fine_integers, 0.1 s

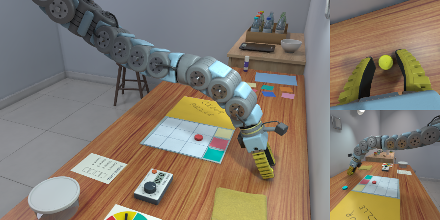R 885 -39 13, 47 0 -88, 0 -100 0, 45. Camera 856 -768 549, -34 82 -45, 92 38 -1
88480,-3885,1316,30474,25,7568,4486

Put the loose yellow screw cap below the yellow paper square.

88459,-3904,1281,30467,27,7579,2100
